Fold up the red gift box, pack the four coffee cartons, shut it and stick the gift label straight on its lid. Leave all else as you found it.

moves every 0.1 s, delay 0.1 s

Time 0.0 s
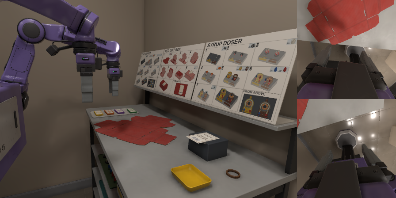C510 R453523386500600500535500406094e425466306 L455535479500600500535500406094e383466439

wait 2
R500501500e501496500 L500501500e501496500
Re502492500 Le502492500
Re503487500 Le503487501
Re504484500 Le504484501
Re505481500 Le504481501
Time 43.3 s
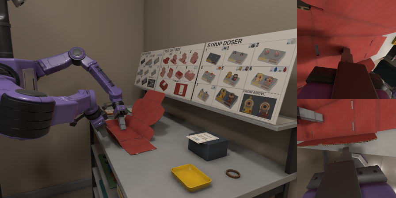C510 R452578448515586548556533424000e436522338 L466587493527583452540445427000e391485534

R517501477504496526500
R517501478504496526500
R517500478504496526500
R516500479504496525500
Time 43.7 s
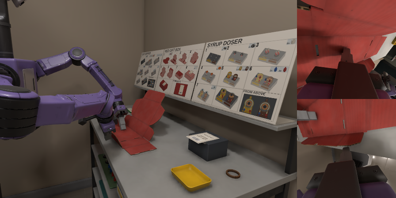C510 R457579440488585552547551428000e433520334 L466587493527583452540445427000e391485534

R511500485503497518500
hold
R502501498501499504500
R501501500
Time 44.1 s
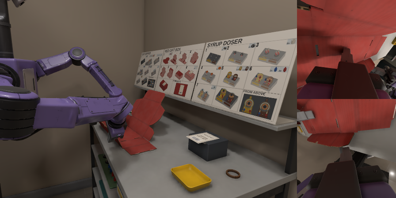C510 R460579435471579554539561431000e434521335 L466587493527583452540445427000e391485534

hold
hold
R511509508e508508511
R520515515499499501500e515511520
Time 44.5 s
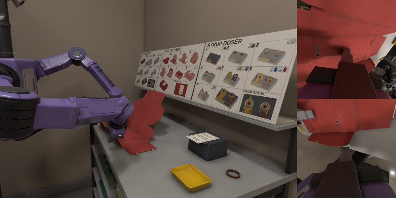C510 R460579435471579554538562431000e434521335 L466587493527583452540445427000e391485534

R528510521e521512529
R531498525e521507530
R527489531
R520486537
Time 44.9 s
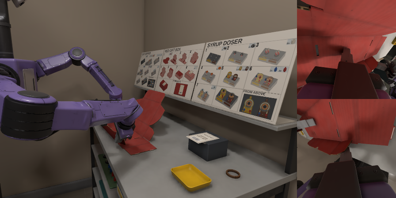C510 R469580442469579553539562431000e440524344 L466587493527583452540445427000e391485534

R509488541
R498493543
R487500541e511503524
R479506537e507506518
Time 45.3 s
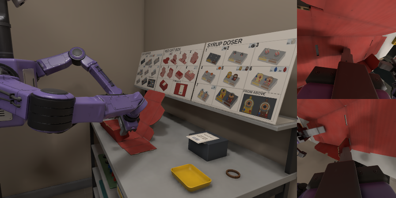C510 R470577455469579553539561431000e446524354 L466587493527583452540445427000e391485534

R475510529e504508513
R474513521
R477513512
R482512506
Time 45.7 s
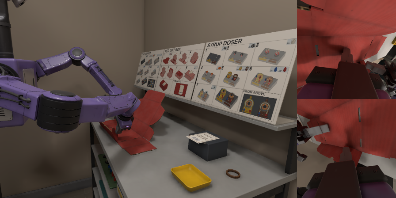C510 R462580463469579553539561431000e447526357 L466587493527583452540445427000e391485534

R489508503
R495505501
hold
R502501500
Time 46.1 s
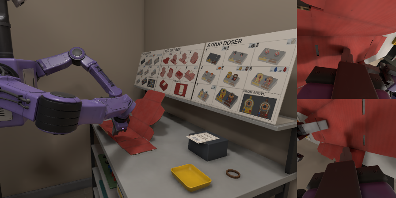C510 R459582463470579553539561431000e447526357 L466587493527583452540445427000e391485534

R515494496
R529486489
R538483477
R539486467e495494486
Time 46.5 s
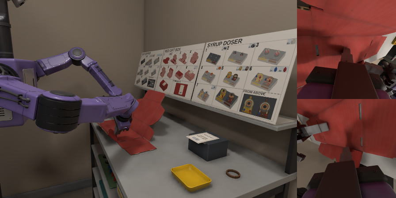C510 R465579461470579554539562431000e447525356 L466587493527583452540445427000e391485534

R541492463e494498486
R546495466
R554496475
R561497485
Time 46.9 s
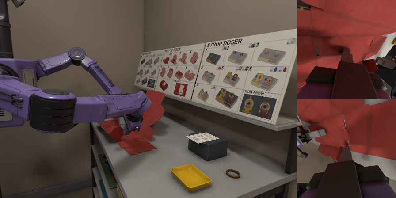C510 R479576449469579554539562431000e446524354 L466587493527583452540445427000e391485534

R568498498502500501500
R571501508505500502500e517507560
R570504518507503500500e514509568
R565507526509507496500e510509568
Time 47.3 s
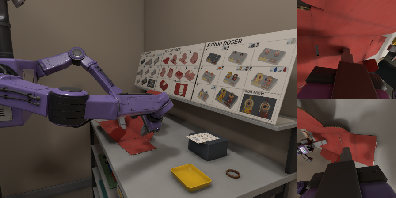C510 R501575449468576557538565434000e451525370 L466587493527583452540445427000e391485534

R552510534508511492500e504507553
R536512538507512491500
R511515534505507495500
R489517526502500501500
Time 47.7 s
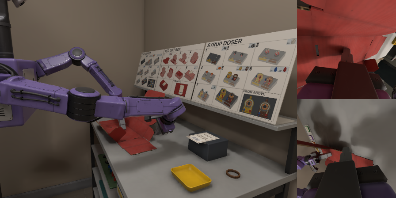C510 R514578460479572566536568436000e452527385 L466587493527583452540445427000e391485534

R473514510500493508500
R464507496499489512500
R461496491499490510500
R458488495499494507500
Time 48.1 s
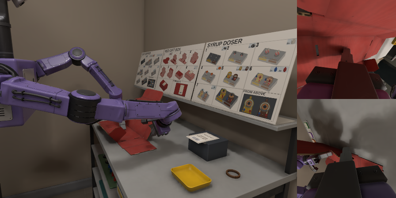C510 R504581461467570563534571439000e451529383 L466588493527583452540445427000e391485534

R457485507498497505500e497499464
R458488519496499505500
R465495531494499508500
R473503539492499510500
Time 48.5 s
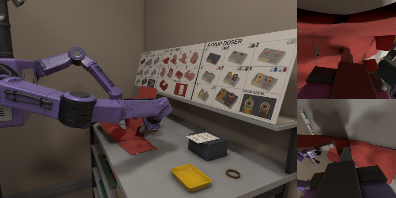C510 R490577465462570560532571437000e451528375 L466587493527583452540445427000e391485534

R484509540491500512500
R492513538492500511500
R500515531494500507500
R504513523
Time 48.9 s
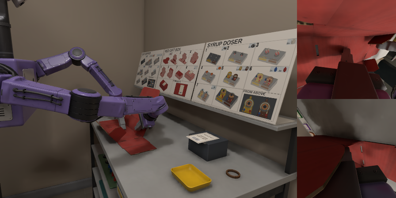C510 R486580477453570554524569431000e451528391 L466587493527583452540445427000e391485534

R505510514
hold
R502503504500501500500
R501501500
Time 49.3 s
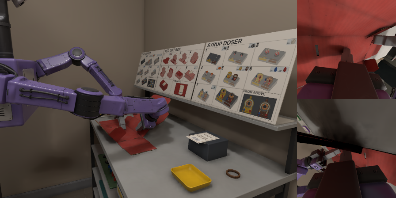C510 R487582480453571553523568430000e450529398 L466587493527583452540445427000e391485534

R500494488502500497500
R499486473505500494500e506499445
R505483460509500490500
R510484454510500488500
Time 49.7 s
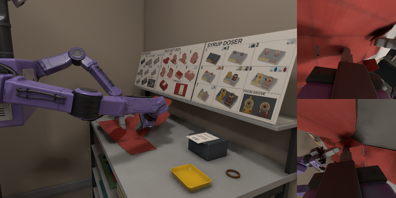C510 R487579474457571556527569433000e452528385 L466587493527583452540445427000e391485534

R514487455507500486500
R511488460501500484500
R503484467496501482500
R493481472491501481500e492480457
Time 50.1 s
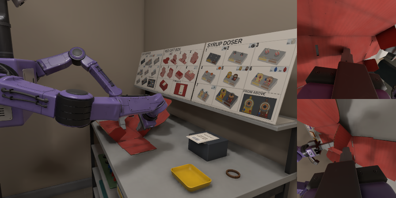C510 R490574460470575559539566436000e450525366 L466587493527583452540445427000e391485534

R486477476489501480500
R484477478488501481500
R488483485491501486500
hold
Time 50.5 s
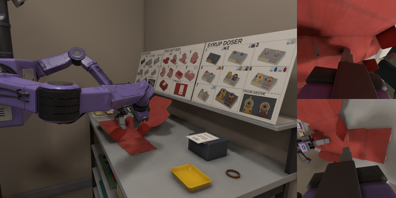C510 R485567453488586550550549428000e447518355 L466587493527583452540445427000e391485534

hold
hold
hold
hold
hold
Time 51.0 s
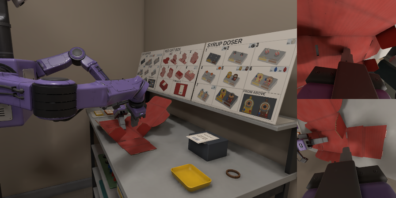C510 R484566452490587549551546427000e447517354 L466587493527583452540445427000e391485534

R502501501
R503502501
hold
hold
hold
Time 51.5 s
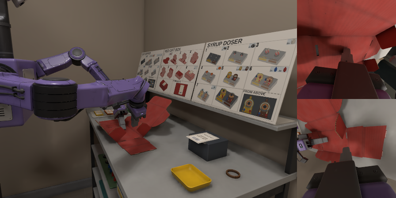C510 R485566452490587549551546427000e447517354 L466587493527583452540445427000e391485534

hold
R495502502498502493525
R489503504496505485500
R483503505494507479500
R481503505493508477500e496494491 Le503505499
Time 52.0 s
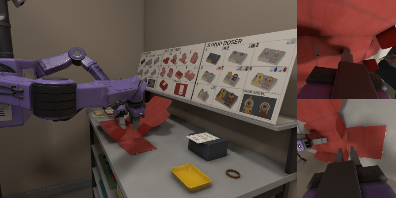C510 R483567452499589546552540425025e446516352 L466587493527583452540445427000e391485534

R481502505493507476500
R481502505493507476500
R481502505494507476500
R481504505494507477500
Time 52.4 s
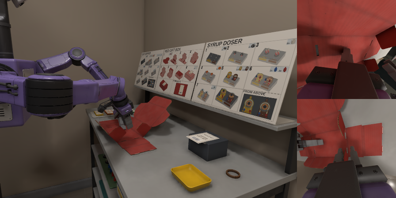C510 R476568454526589538554519418025e446514351 L466587493527583452540445427000e391485534

R483512504495507479500
R486522504496506482500e507510517
R490534502e504519513
R495540502
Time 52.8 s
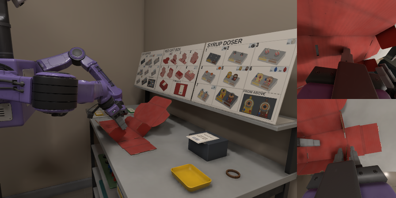C510 R470572455548582530550502414025e448516356 L466587493527583452540445427000e391485534

R503537503499500498500
R510529506
R515518509
R517511510
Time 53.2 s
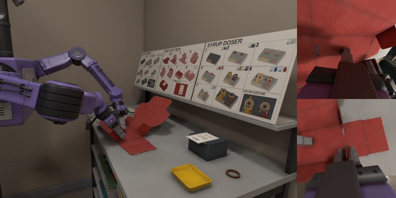C510 R471583456551581529550500413025e448520359 L466587493527583452540445427000e391485534

R519506511
R520504511
R520502511
R520502511
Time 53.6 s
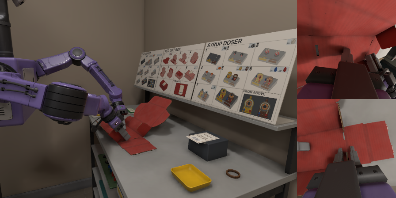C510 R477584459551581529550500413025e449521362 L466587493527583452540445427000e391485534

R519504511
R519505511e503504511
R517508509e502506509
R514510508
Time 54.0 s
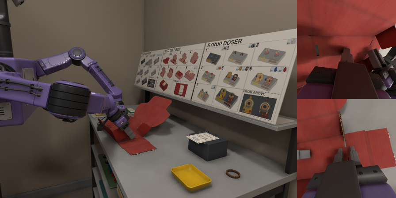C510 R482585462551581529550500413025e450521366 L466587493528583452540445427000e391485534

R510513505
R506515503
R502514501
hold
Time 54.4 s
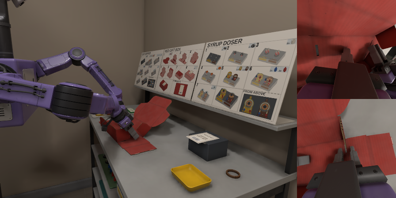C510 R485586464551581529550500413025e451522368 L466587493528583452540445427000e391485534

hold
hold
L491494515498500500500
L483479530495500498500
L477466545493499497500
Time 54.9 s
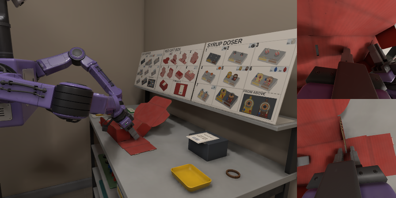C510 R485586464550582529550500413025e451521368 L465587494528583451540444428000e388484538

L478457551491498495500
L481462555490496494500
L486469560489493493500
L490476565488491493500
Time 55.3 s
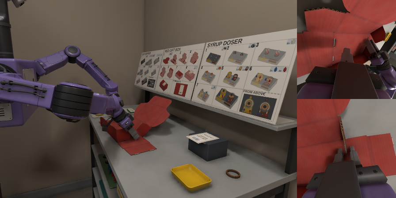C510 R485586464550582529550500413025e451521368 L458574511534576445539435435000e372481552

L495481568488489492500
L507488566488487492500
L520496562488486491500
L538506551489486491500
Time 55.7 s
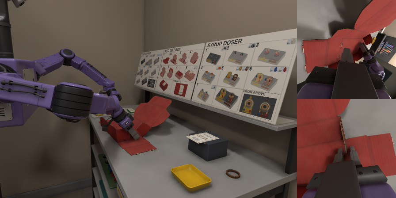C510 R485586464550582529550500413025e451521367 L457568532548565440540424449000e361489562

L552514541490485491500
L562520531491485491500
L565521522492486491500
L558516502493490492500
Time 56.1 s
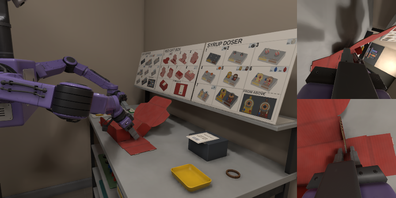C510 R485586464550582529550500413025e451521367 L473572545562553442539415464000e370503561

L549510480495495493500
L540503461496499495500
L532497453497501496500
L518486455497502497500
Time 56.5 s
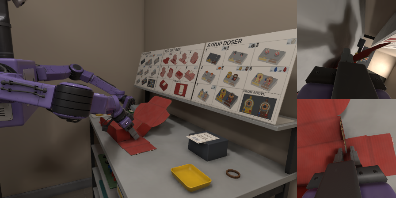C510 R485586464550582529550500413025e451521367 L488575539569545442534410471000e379511556

L504475462498503497500
L489467470498506498500
L478465475499509499500
L470468477499512500500
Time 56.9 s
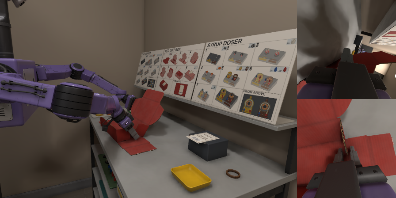C510 R485586464550582529550500413025e451521367 L489567527568541439530409472000e377505557

L466472477500513500500
L462477476500514500500
L462482476500514500500
L472489483
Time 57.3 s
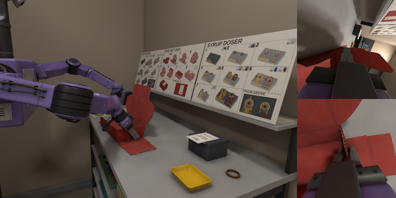C510 R485586464550582529550500413025e451521368 L477558520559540430526409469000e369498560

L485495490500506501500
hold
hold
hold
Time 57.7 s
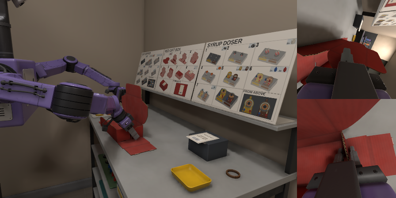C510 R485586464550582529550500413025e451521368 L472556517554541426524409467000e367496561

L501501500
hold
hold
L502501501
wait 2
L502502500
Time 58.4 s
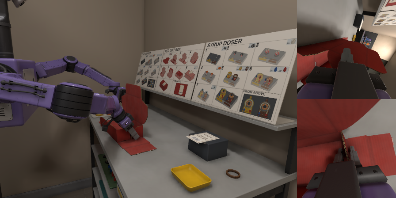C510 R485586464550582529550500413025e451521368 L472556517554541426524409467000e367496561

hold
hold
L502501500
R500512499501501499475
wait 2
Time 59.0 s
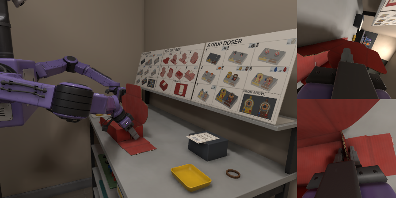C510 R485586464550582529549500413007e451521368 L472556517554541426524409467000e368496561

hold
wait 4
L504509510502501502500
L505519519504502503500
L501532527508500506500
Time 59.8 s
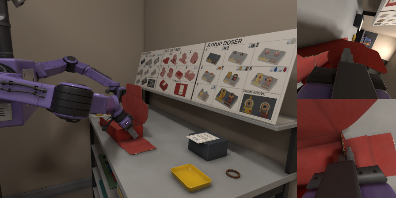C510 R485586464550582529549500413006e451522368 L472557518553542426524409466000e369497560

L495542530512498509500
L489548530515496511500
L485549528516496511500
L483543516517498508500
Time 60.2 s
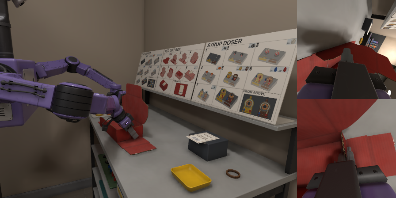C510 R485586464550582529549500413006e451522368 L470569527550555433533417456000e371497559

L481534503518500504500
L481522493519503497500
L483512488519504490500
L485505487519505486500
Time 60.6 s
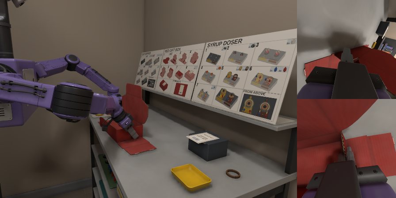C510 R485586464550582529549500413006e451522368 L464580529549568445535428440000e369492559

L486503485518506484500
L486503478515506485500
L486505471512505488500
L490505462
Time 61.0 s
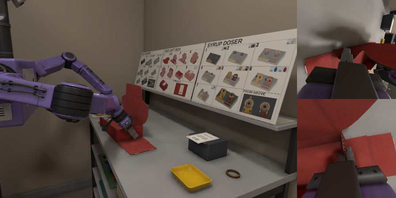C510 R485586464550582529549500413006e451522367 L459581523558569455519436426000e363490561

L496505456503502499500
L506504455498501505500
L516503459495500509500
L523502469493500512500
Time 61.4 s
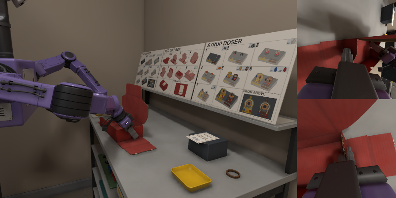C510 R485586464550582529549500413006e451522367 L457582510558569457516438423000e369488557

L527502480492500513500
L526501491492500513500
L524501499493500511500
L520500504
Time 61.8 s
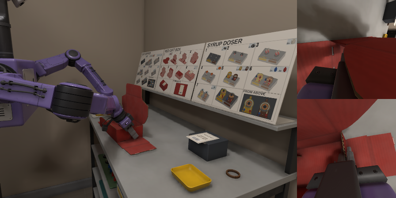C510 R485586464550582529549500413006e451522368 L465582504548573451526435429000e379487549

L517500507497500504500
L513501506
hold
hold
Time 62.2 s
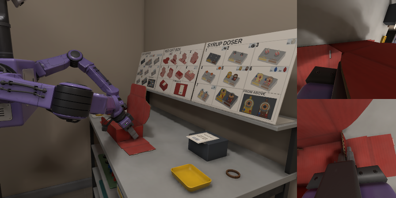C510 R485586464551581528548500412006e451522368 L469582505544573448529434431000e382488547

L501501502
L489501501502500498500
L474501501503500496500
L464500510
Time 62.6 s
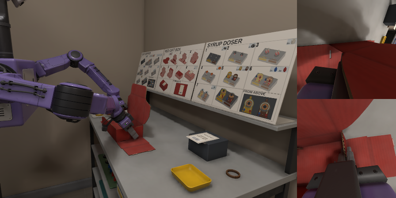C510 R485586464551581528548500412006e451522368 L468582505545573449528434430000e380487549

L461499521501500497500
L465497531
L467496536
L462493533497501502500
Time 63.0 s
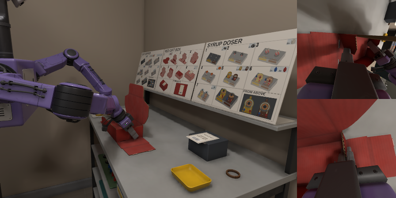C510 R485586464551581528548500412006e451522368 L455581511548572451526434429000e368485557

L452492525495501505500
L442491514492501507500
L436492502490501508500
L435497489490501510500
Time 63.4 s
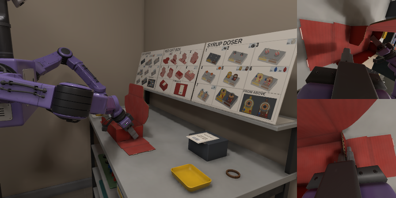C510 R485586464551581528548500412006e451522368 L440578519545572447528432433000e352482562

L440502476491501511500
L463508466494501509500
L490512463
L518511475
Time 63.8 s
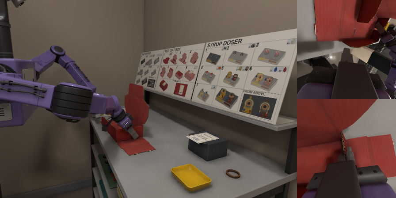C510 R485586464551581528548500412006e451522368 L422578512538570440535429439000e346480562

L537508491499501502500
L548505501
L551505501
L550505491
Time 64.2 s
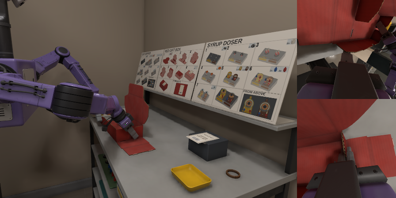C510 R485586464551581528548500412006e451522368 L432581508536571439536429439000e359483560

L547505481
L539504472
L529502466
L515501465
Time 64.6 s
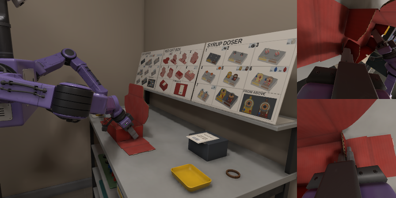C510 R485586464551581528548500412006e451522368 L446582502535571439536429439000e371486555

L502501468
L492501475
L489501483
L492501490
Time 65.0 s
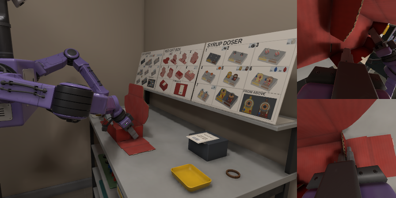C510 R485586464551581529549500413006e451522367 L447582493536571439536429439000e373485553

hold
R502512498 L498501497
L500501501
L506501513
